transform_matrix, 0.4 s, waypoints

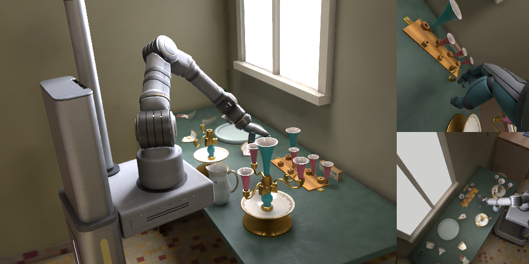R 474 71 130, -13 -29 -95, 87 -49 3, 32, tips 12 17 104, 20 61 105, 5 62 105. Base. Camera -328 -958 761, 44 81 -38, 86 -50 -7
matrix: 0.474 0.871 -0.131 0.474 0.821 -0.491 -0.292 0.071 -0.318 0.031 -0.948 0.130; gripper: 0.032; thumb: 0.012 0.017 0.104; index: 0.020 0.061 0.105; middle: 0.005 0.062 0.105
base: 0.000 0.000 0.000

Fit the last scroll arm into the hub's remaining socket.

matrix: 0.590 0.780 -0.207 0.531 0.732 -0.625 -0.270 0.005 -0.340 0.008 -0.940 0.078; index: 0.020 0.061 0.106
